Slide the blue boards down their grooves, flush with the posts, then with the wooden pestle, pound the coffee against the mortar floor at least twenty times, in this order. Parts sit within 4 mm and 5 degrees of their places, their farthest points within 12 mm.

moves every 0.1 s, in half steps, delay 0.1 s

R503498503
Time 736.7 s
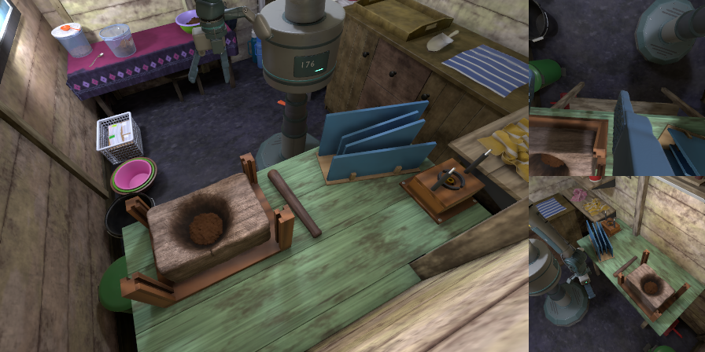C555 R459611424500600500597500523090e498474472

B502497500
B506490500
B511481500
B516471500
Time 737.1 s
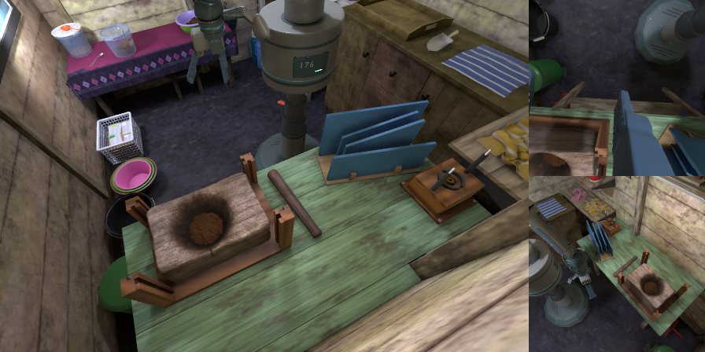C555 R458611422500600500597500523090e496475470

R497498500 B521462500
B526455501
B529450501
B531446500
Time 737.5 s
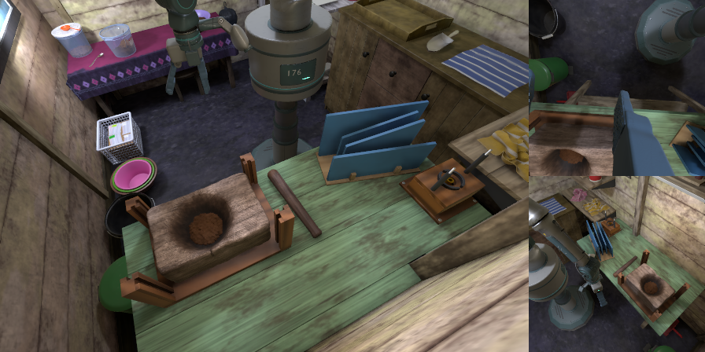C555 R443611408500600500597500523090e483475458

B533443500
B533442500
B532444500
B530447501
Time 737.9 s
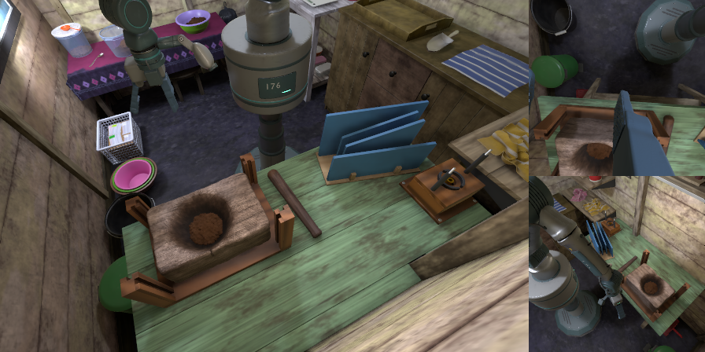C555 R422611388500600500597500523090e462475439

B528451501
B525457500
B520465500
B515474500
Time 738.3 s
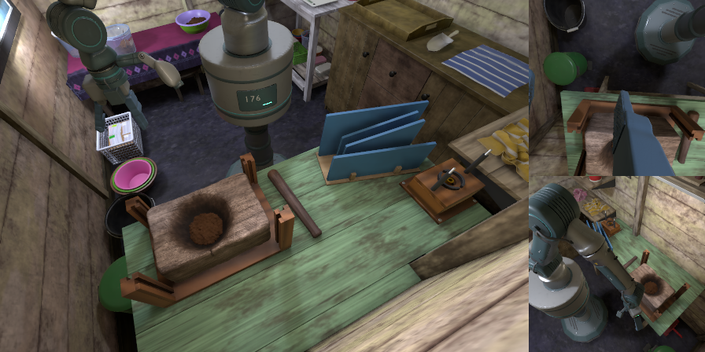C555 R405611372500600500597500523090e445474422

B510483500
hold
hold
hold
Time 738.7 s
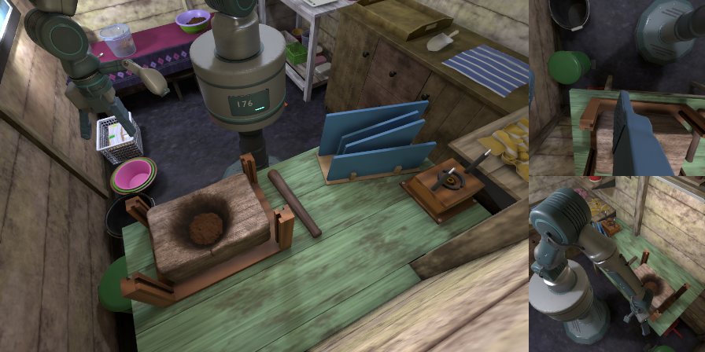C555 R400611367500600500597500523090e438474416

hold
hold
hold
hold
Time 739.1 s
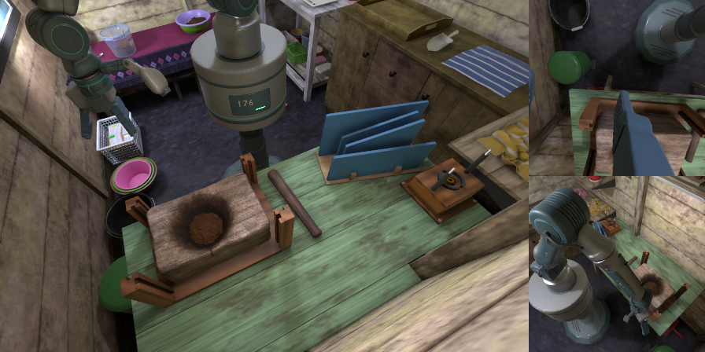C555 R400611367500600500597500523090e438474416

hold
R513498505500496500460
R527500505500490500460
R552502506500480500460
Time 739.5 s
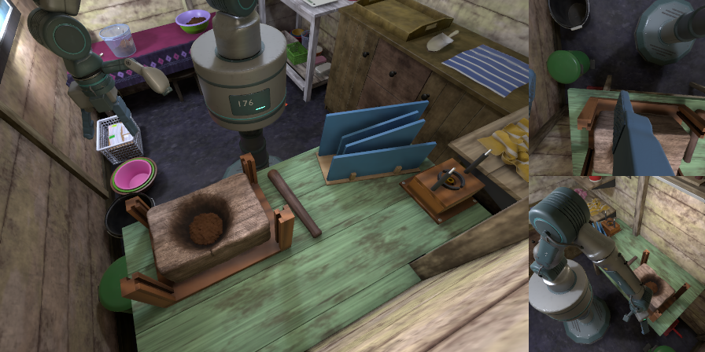C555 R401611368500600500597500525082e438474416

R575502510500470500460
R590502512500464500478
R599504513500464500500
R604506513499462499500
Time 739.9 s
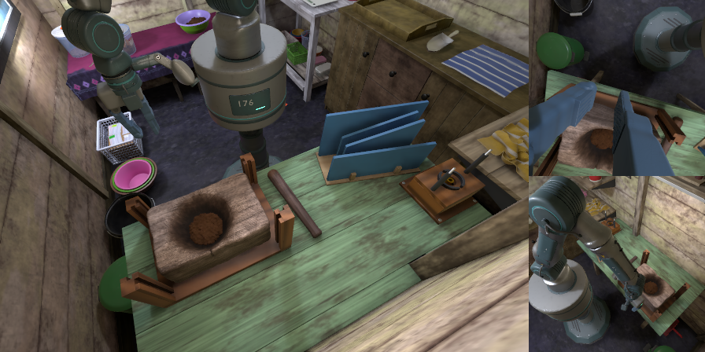C555 R418613369500600501588500547028e445472417

R607506513499462499500
R608506514500464497500
R611506515500464497500
R613506513500466497500
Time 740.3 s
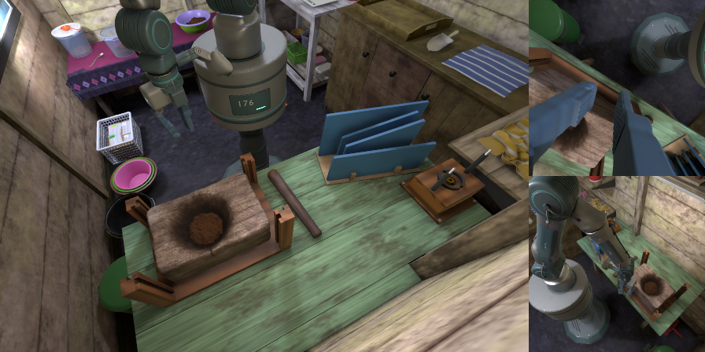C555 R441615372500600500572500569028e456469418

R613506513499468499500
R613506513500470497500
R613504513500470497500
R613506513500472497500
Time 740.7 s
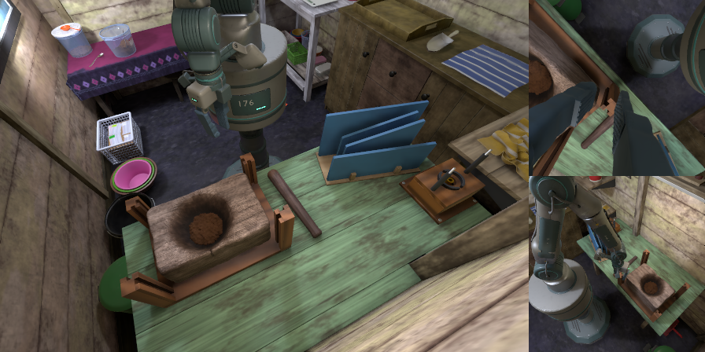C555 R466616374499600500553500585028e467468418

R611506512500474497500
R613506510500476497500
R613506510500476497500
R613506510500478497500
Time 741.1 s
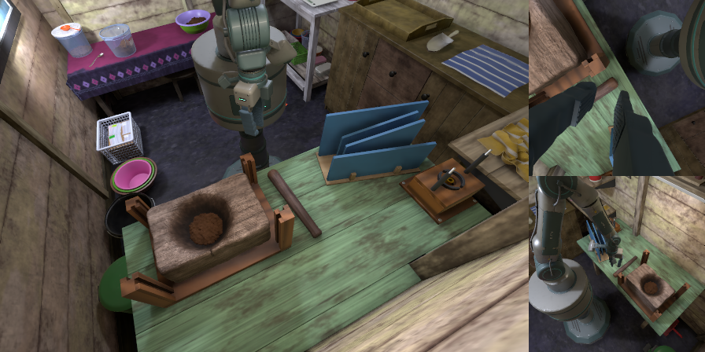C555 R490618377499600500535500594028e479468417

R613504510500480497500
R611504512500480497500
R611506512500482497500
R613506510500484497500
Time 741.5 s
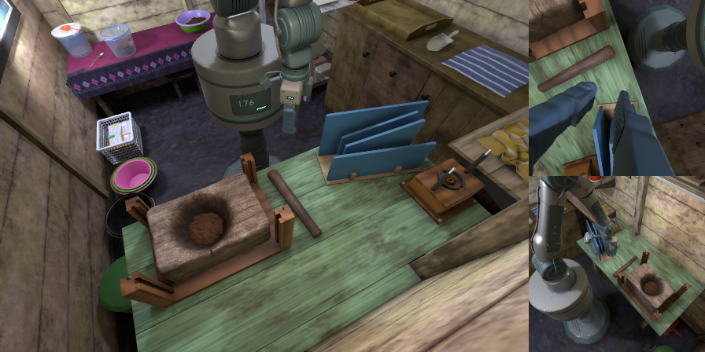C555 R514620379499600500520500598028e492470417

R613506510500484497500
R611506509500484497500
R611506509501486499500
R611504509503486497500
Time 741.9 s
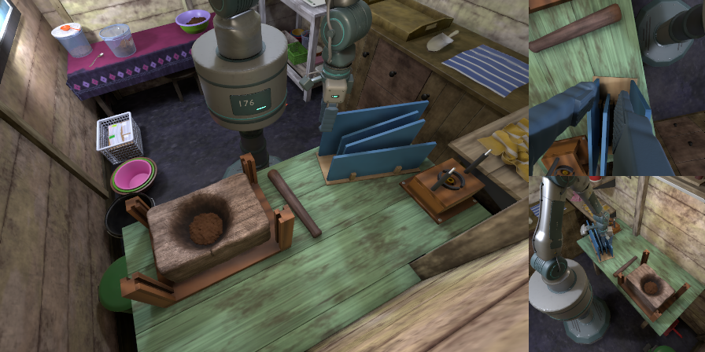C555 R539621381499600500508500600028e506474418

R611504509502484496500
R611506509500484497500
R611506509500484497500
R609506509500484497500
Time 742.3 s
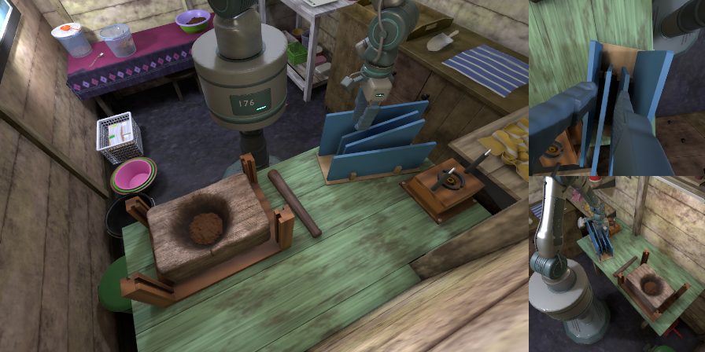C555 R563623384499600500496500600028e519480418

R601506510500486497500
R580508508500490497500
R555514504500494497500
R527520503500496497500
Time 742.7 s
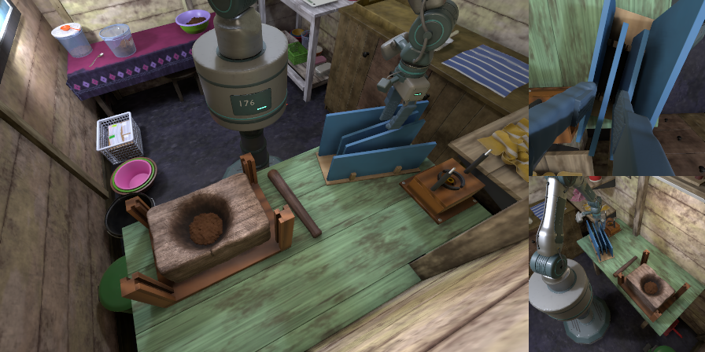C555 R583625385500600500486499599028e530488419

R507522502
R499514501
hold
hold
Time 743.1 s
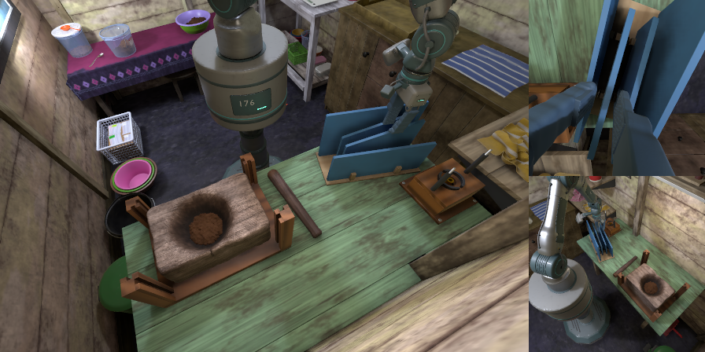C555 R586629386500600501485499599028e534492418

hold
hold
hold
R496496501
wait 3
R497496503
hold
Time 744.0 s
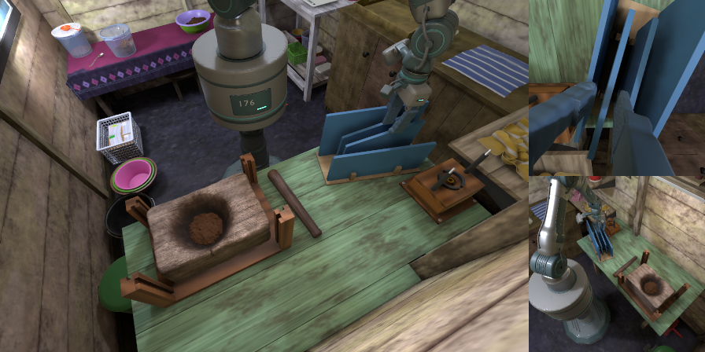C555 R585629386501600501485499599028e534491418

hold
hold
R499504499
R499514499
R499528499499500501500
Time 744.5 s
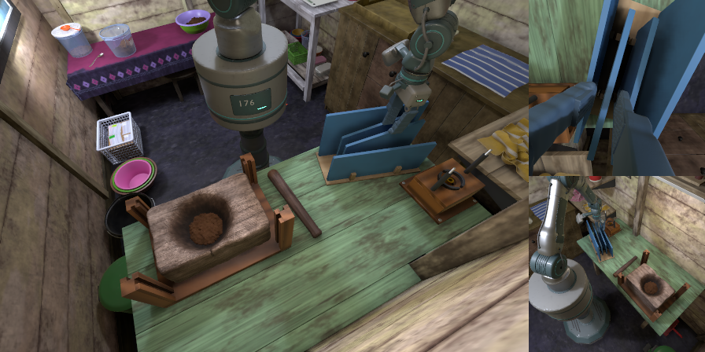C555 R586630385501600501485500599028e534492418

R497540497
R497544497
R497542497
R499530499
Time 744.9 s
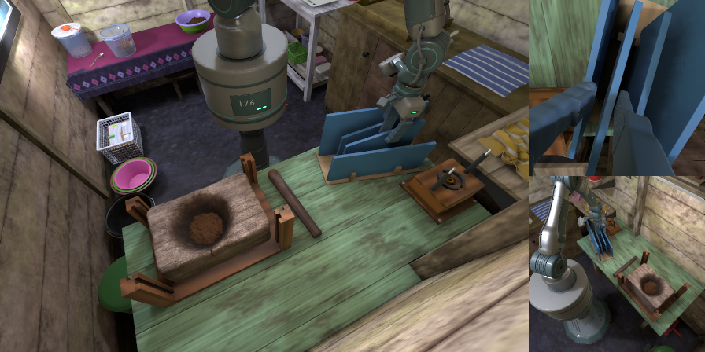C555 R586639384500600500485500599028e538497415

R499518499
R497508500
hold
hold
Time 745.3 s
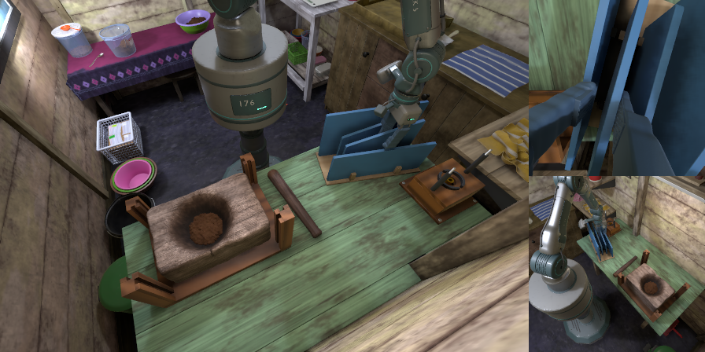C555 R586643384500600500485500599028e540501414

R499496501500500500472
hold
hold
hold
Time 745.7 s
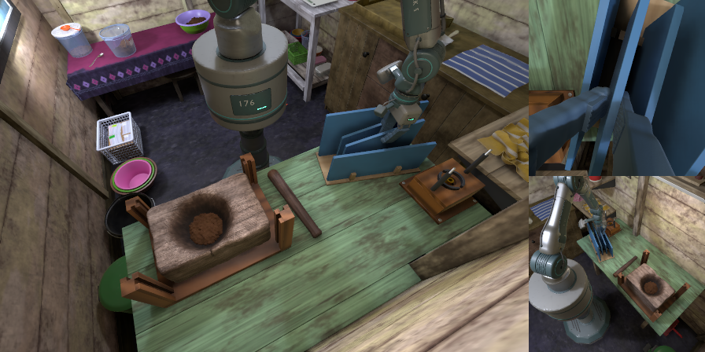C555 R586643384500600500485500599009e540501414

hold
hold
R497484503
R497468503
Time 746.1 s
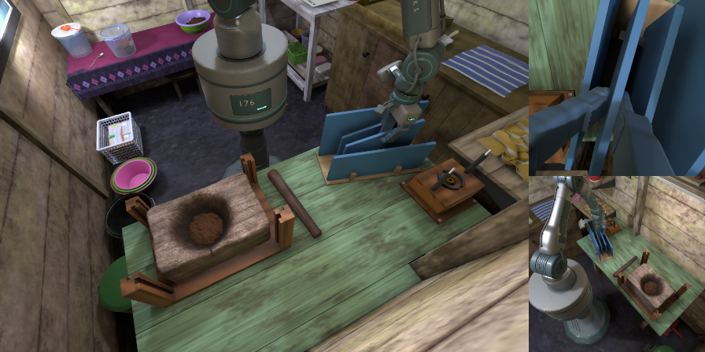C555 R586643384500600500485500599009e540501414

R499444501
R494426500
R478428496
R456440491500502500500
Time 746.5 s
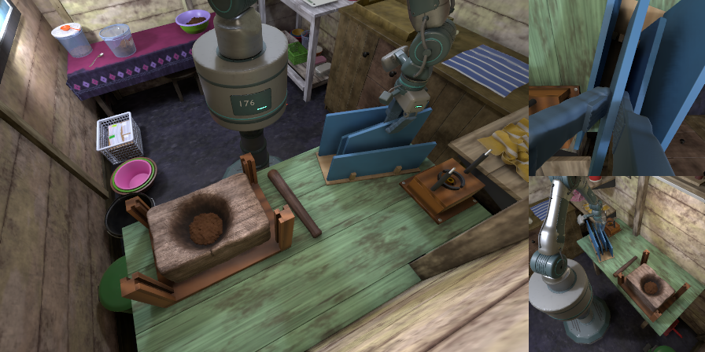C555 R585631384500600500485500599009e536494417

R434444485
R417438481
R410436479500502500500
R409436481
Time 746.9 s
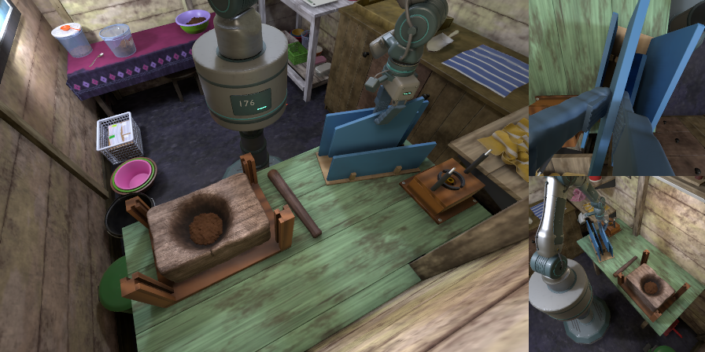C555 R570618380501600500486500599009e523483418

R410438479500502503500
R409438478500504503500
R408442473501506501500
R405446471500508500500
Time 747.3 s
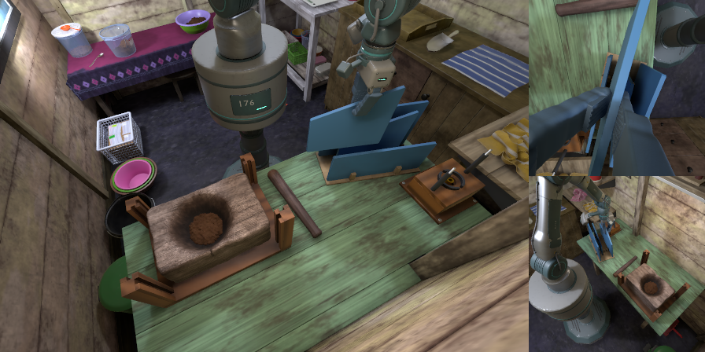C555 R551606375501600500489500599009e507473422

R404452466499510501500
R404456463500512503500
R404462461500514503500
R403468456499518501500
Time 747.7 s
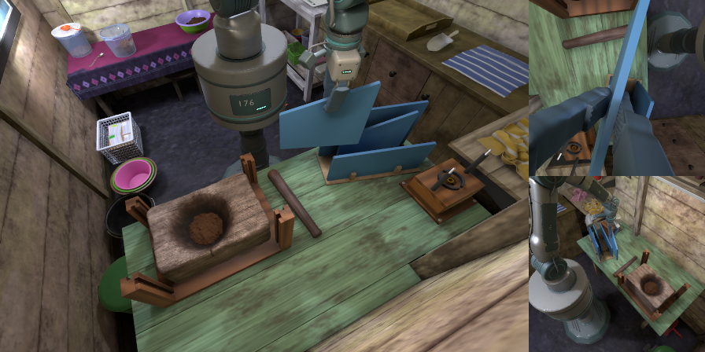C555 R530596367501600501497499600009e494467425

R401474455499522501500
R400478451500524503500
R403482448500524503500
R403486445499526501500
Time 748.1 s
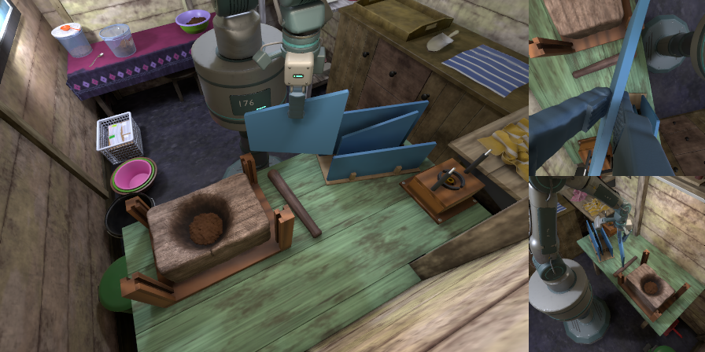C555 R509591357501600501513499599009e484466425

R403490445499528501500
R403492445500528503500
R405492444498528504500
R405492444497530503500
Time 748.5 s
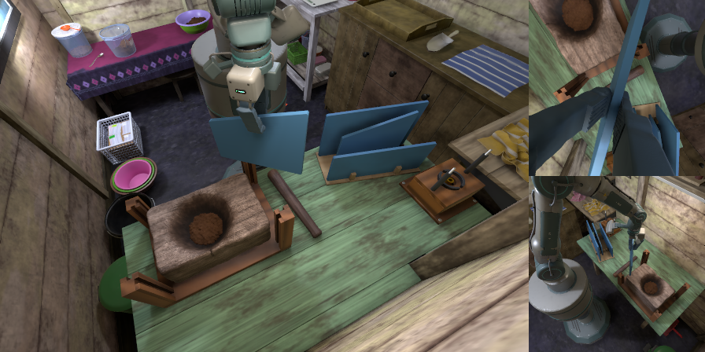C555 R489589345501600501533499594009e478467420

R405490444499530501500
R405490446499528501500
R403492445500528503500
R406492445500528503500
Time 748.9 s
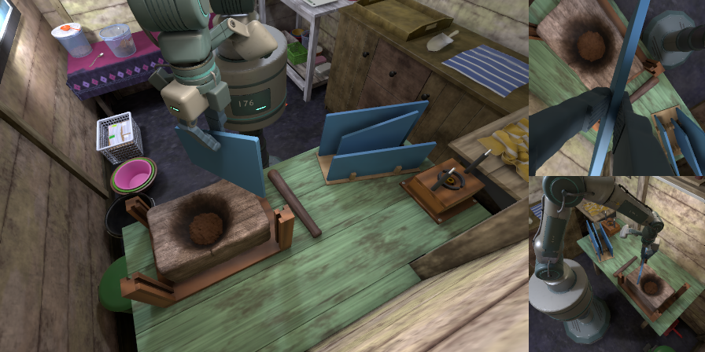C555 R468588333501600501553499585009e471470412

R406492445499528501500
R406490445499528501500
R406490445499528501500
R406492445499528501500
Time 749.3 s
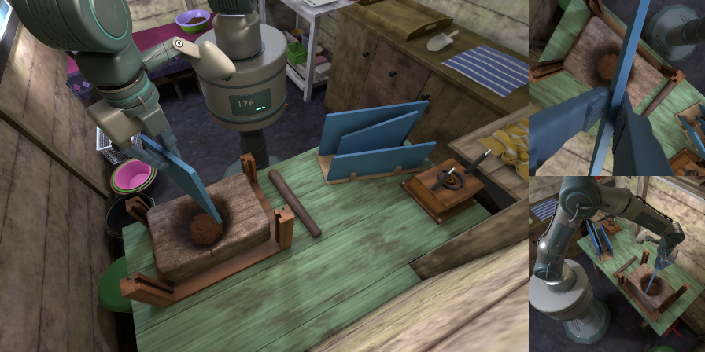C555 R447586320501600501570498572009e462476403

R407492447497528503500
R407490447498528504500
R412490448500528503500
R416492450499526501500
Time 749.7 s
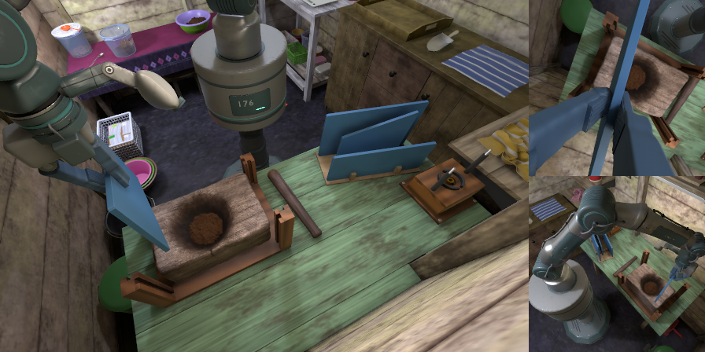C555 R426585308500600501583499555009e453485393

R432498462499520501500
R453504475499514501500
R479512489
R496518498499502501500
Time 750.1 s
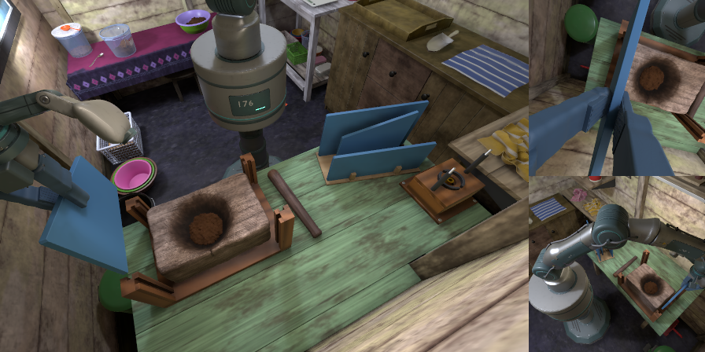C555 R413585300501600501590499543009e445495386

R503512503
R503502503
hold
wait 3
R504496504
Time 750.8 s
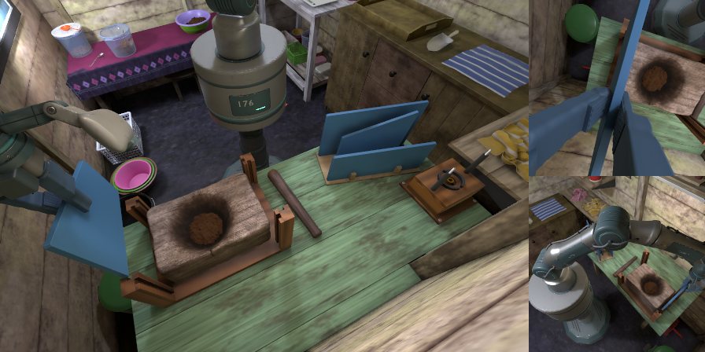C555 R413588300500600501590499543009e444496385

R505496506
hold
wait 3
R500498503
R500500503
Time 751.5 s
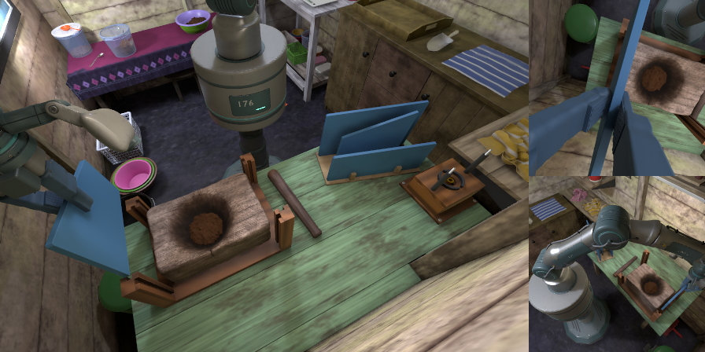C555 R413588300500600501590499543009e444496385

R503504503
R503504503
R503504503
R501504504
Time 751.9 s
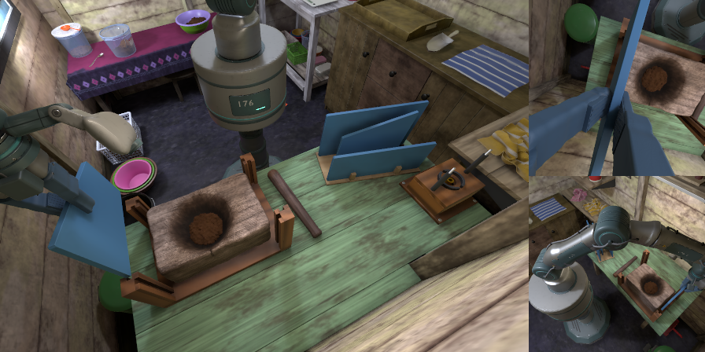C555 R413590300500600501590499543009e444496384

R503506503
R501504501
hold
hold
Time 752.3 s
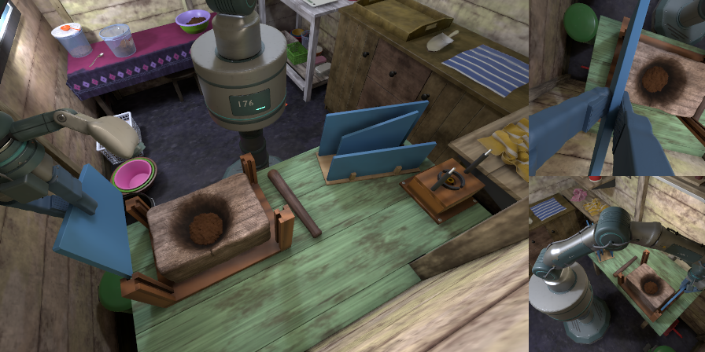C555 R413592300500600501590499543009e444497384

hold
R503508503
R504526502
R503548500
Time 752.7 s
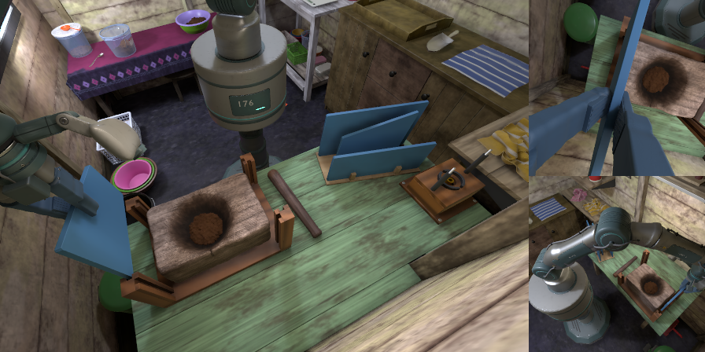C555 R413594300500600501590499543009e444497384

R501560499
R501550499
R504532502
R503518503
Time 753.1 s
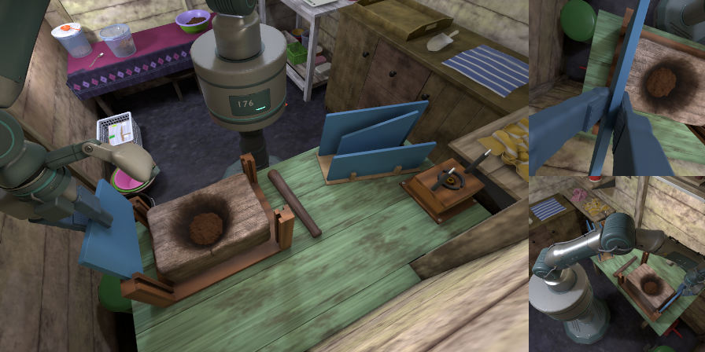C555 R413605299500600501590499543009e443502380

R503514503
R501510501
R501508501
hold
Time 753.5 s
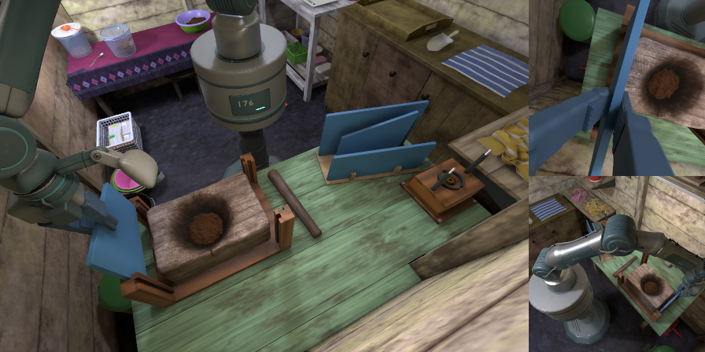C555 R413609299500600501590499543009e443504379

R503498503
hold
hold
R501506501
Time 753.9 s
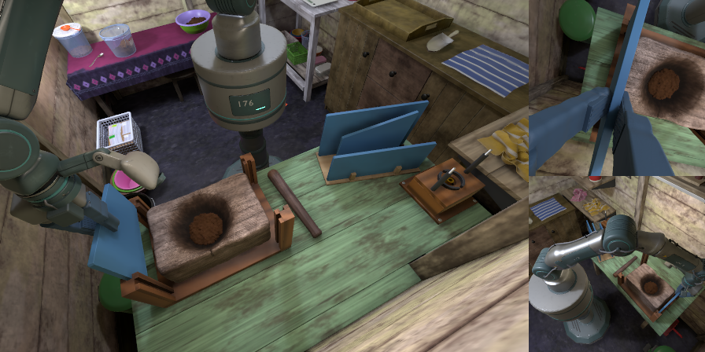C555 R413610299500600501590499543009e442504379

R503520503497500500500
R501542504
R503558506
R501572504
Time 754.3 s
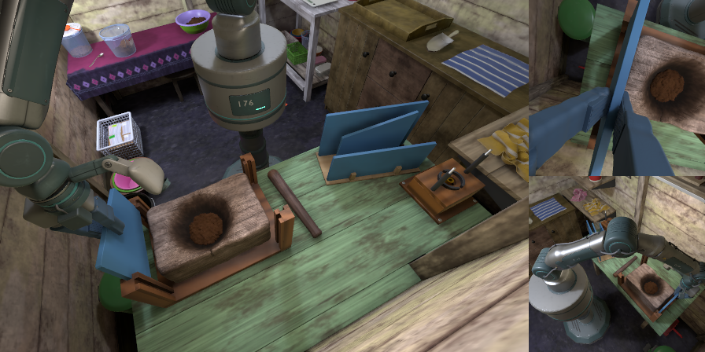C555 R413617299500600500590500543009e442506378

R501572504
R501570504
R501560504
R501542504
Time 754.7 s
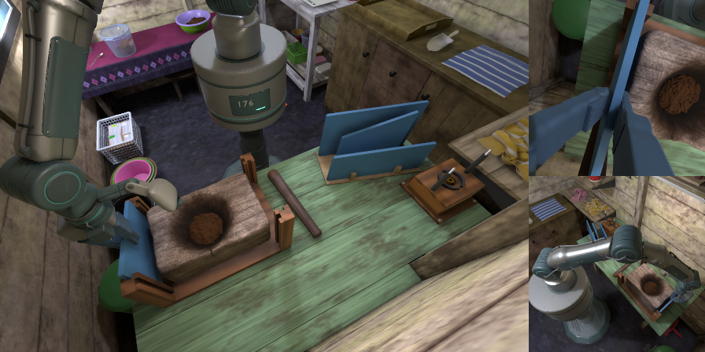C555 R413633299500600500590500543009e440514373

R503526503
R503514503
R501508501
R501502501
